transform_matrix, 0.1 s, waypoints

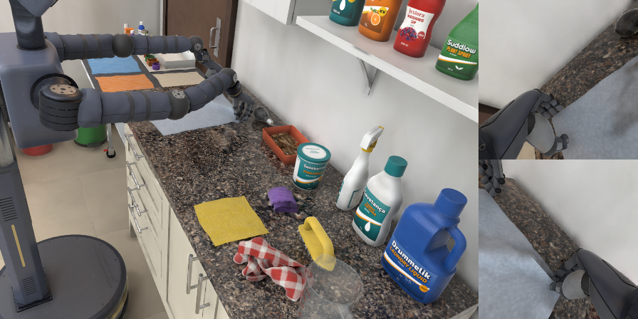R 775 -49 741, 0 0 -100, 99 14 0, 0, tips 15 37 126, 21 50 126, 2 50 125, -12 47 121, -27 48 109. L 803 216 754, -1 0 -100, -98 19 1, 46, tips 12 -15 123, 23 -77 126, 3 -76 126, -13 -76 122, -27 -79 109. Base. Camera -82 -1224 1509, 50 66 -56, 84 -53 12
right matrix: -0.136 0.991 -0.001 0.775 0.991 0.136 0.001 -0.049 0.001 -0.001 -1.000 0.741; gripper: 0.000; thumb: 0.015 0.037 0.126; index: 0.021 0.050 0.126; middle: 0.002 0.050 0.125; ring: -0.012 0.047 0.121; little: -0.027 0.048 0.109
left matrix: -0.190 -0.982 -0.006 0.803 -0.982 0.190 0.003 0.216 -0.001 0.007 -1.000 0.754; gripper: 0.046; thumb: 0.012 -0.015 0.123; index: 0.023 -0.077 0.126; middle: 0.003 -0.076 0.126; ring: -0.013 -0.076 0.122; little: -0.027 -0.079 0.109
base: 0.000 0.000 0.000

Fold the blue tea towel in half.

right matrix: -0.138 0.990 0.007 0.776 0.990 0.138 0.001 -0.049 0.000 0.007 -1.000 0.739; thumb: 0.020 0.077 0.105; index: 0.018 0.029 0.115; middle: 0.004 0.040 0.120; ring: -0.012 0.047 0.122
left matrix: -0.190 -0.982 -0.007 0.804 -0.982 0.190 0.003 0.215 -0.001 0.007 -1.000 0.751; thumb: 0.014 -0.016 0.124; index: 0.023 -0.078 0.127; middle: 0.003 -0.077 0.126
base: 0.000 0.000 0.001
